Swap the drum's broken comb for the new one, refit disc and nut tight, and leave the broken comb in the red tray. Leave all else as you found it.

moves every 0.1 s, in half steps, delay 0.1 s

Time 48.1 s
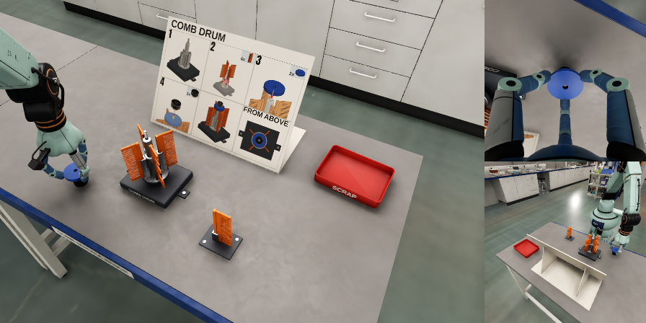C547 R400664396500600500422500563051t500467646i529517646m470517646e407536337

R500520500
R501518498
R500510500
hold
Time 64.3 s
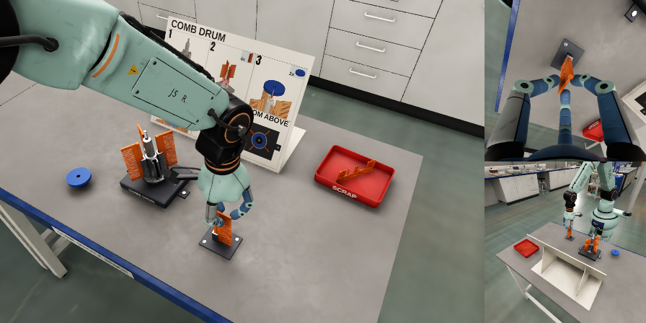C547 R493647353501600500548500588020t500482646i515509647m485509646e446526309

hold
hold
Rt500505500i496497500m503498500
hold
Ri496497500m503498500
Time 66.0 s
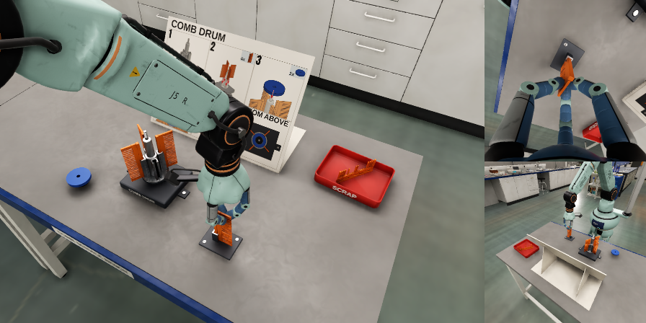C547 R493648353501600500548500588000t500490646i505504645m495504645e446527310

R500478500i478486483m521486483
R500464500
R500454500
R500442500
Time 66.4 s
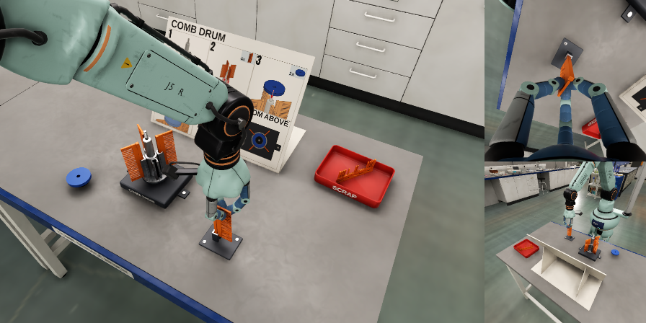C547 R493642353501600500548500588000t500490646i505504645m495504645e444525308

R500434500m522486482
R502420501t500519488
R500406500
R494396506500502500500
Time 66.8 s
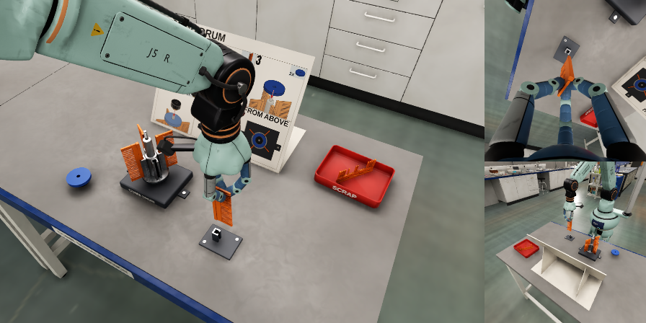C547 R493623353501600501548499588000t500490646i505504645m495504645e437518301

R483396515500506500500
R466412533499514502500
R444432551499524502500
R428460565500530500500
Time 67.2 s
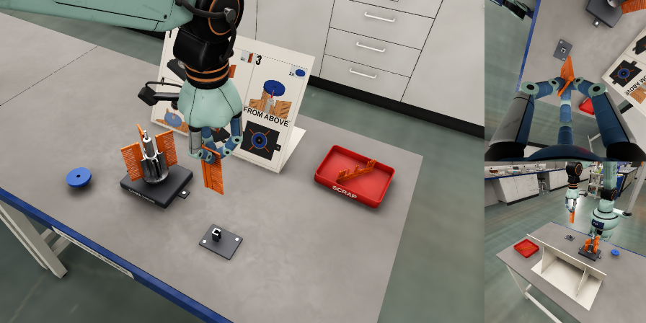C547 R488605358501600501555499583000t500490646i505504645m495504645e432515298

R419480571500532500500
R417492574500534500500
R417498574500534500500
R418506572502532501500
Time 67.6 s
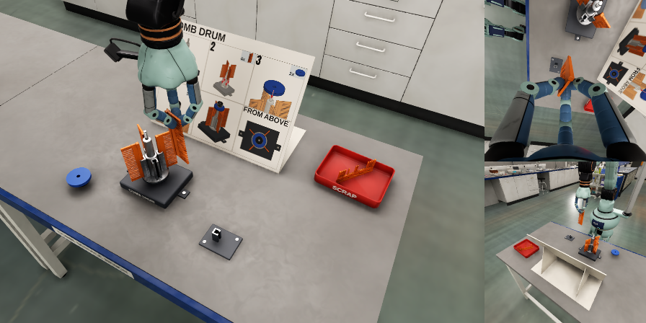C547 R468601376502600500576499565000t500490646i505504645m495504645e426515303

R422512570502532501500
R441528552502524501500
R467550531502512501500
R488566514
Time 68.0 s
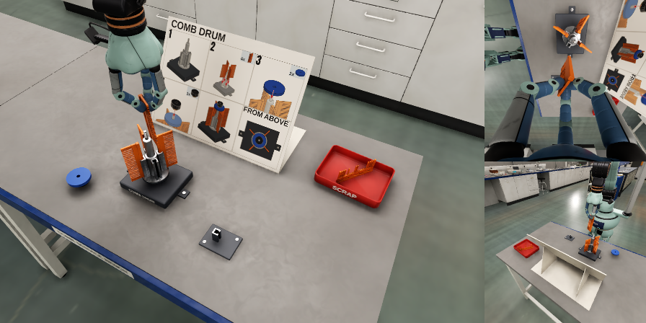C547 R455607387502600500586499551000t500490646i505504645m495504645e424518310

R496570507
R498562503
R498544503
R499530502
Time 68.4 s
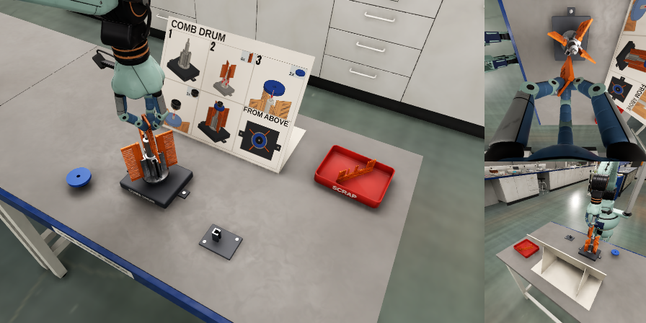C547 R455619388501600500586499551000t500490646i505504645m495504645e425520314

hold
hold
hold
hold
hold
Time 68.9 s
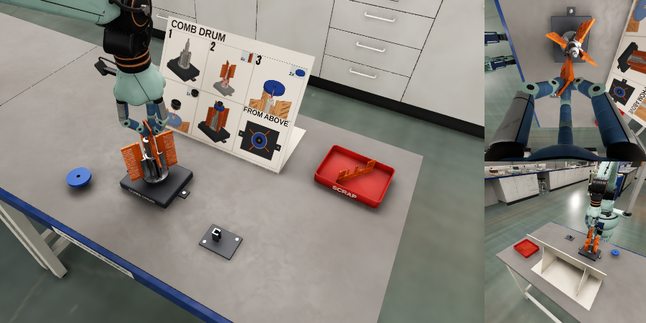C547 R455621389501600501586499551000t500490646i505504645m495504645e426521315

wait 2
R500506500501500503500
R500510500499498504500
R500512500
R500512500501498503500
R501510498
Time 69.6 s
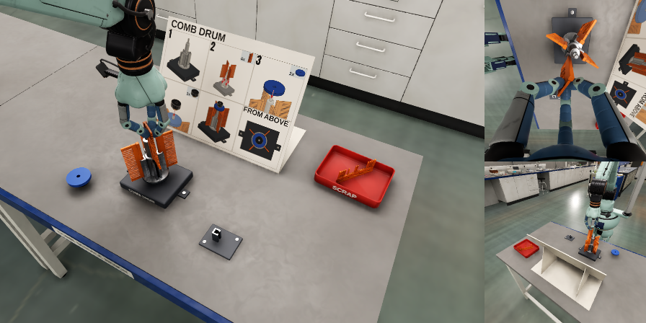C547 R454624389499600501585501552000t500490646i505504645m495504645e427522316

R501508498
R500508500
R500508500
R500506500
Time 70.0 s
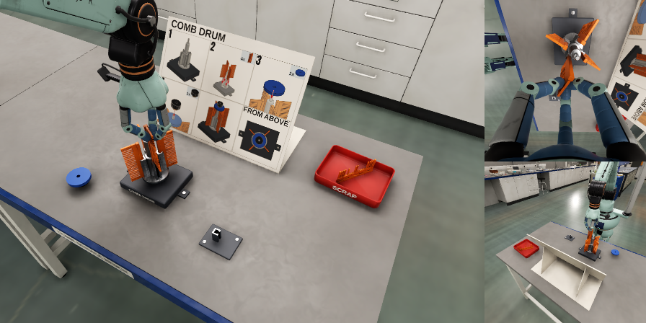C547 R455625389498600501585501553000t500490646i505504645m495504645e427523317

hold
hold
hold
R500510500
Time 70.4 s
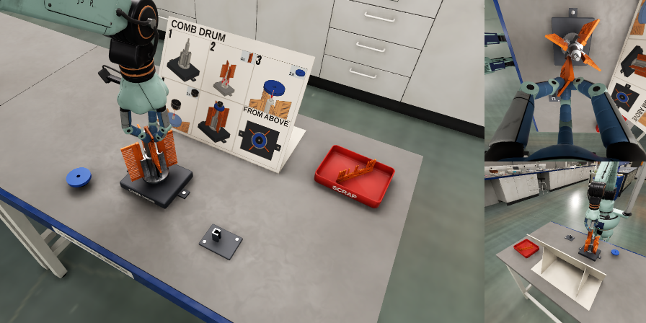C547 R455626389498600501585501553000t500490646i505504645m495504645e427523317

R500520500
R500530500
R500534500
R500536500
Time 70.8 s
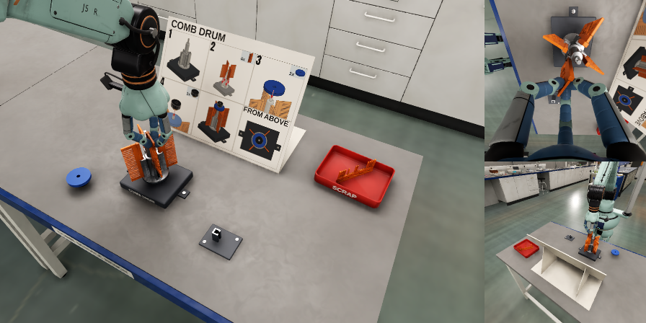C547 R454631389498600501585501553000t500490646i505504645m495504645e428524318

R500534500
R498528499
R500522500
R500516500
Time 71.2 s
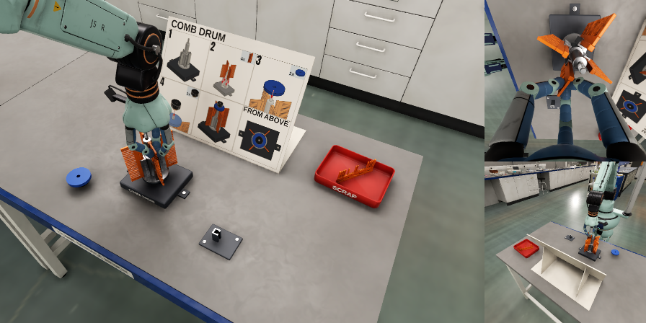C547 R454638389498600501585501553000t500490646i505504645m495504645e429526321

R500514500
R500508500
hold
hold
Rt500510495i488493492m512492492
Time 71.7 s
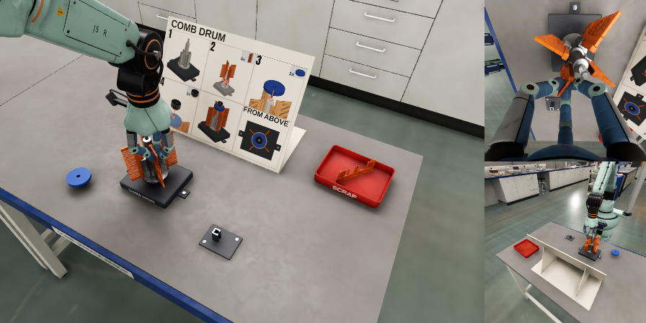C547 R455640389498600501585501553000t500490646i505505645m494504645e429527322

R500502500t500500501i499500500m501500500
Rt500498500i502501500m498501500
R500500500t500496500i503502500m497502500
R500492500t500490499i510505500m490505500
R500482500t500475499i521511501m479511501
R500476500t500469500i529515501m472515501
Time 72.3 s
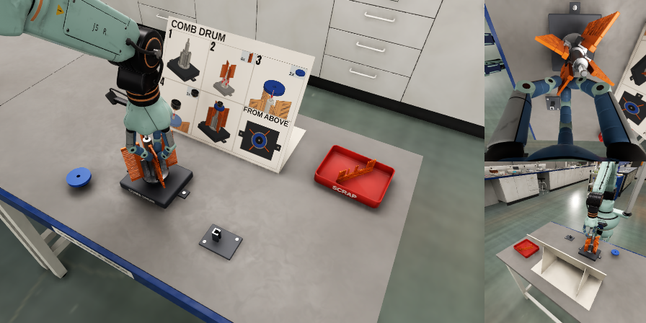C547 R455638388498600501585501553014t500483646i511508645m489508646e429527322

R499470502t500478501m477513501
R497452501499498497500
R492438502499492497500i506503500
R465438505499466497500m497501500
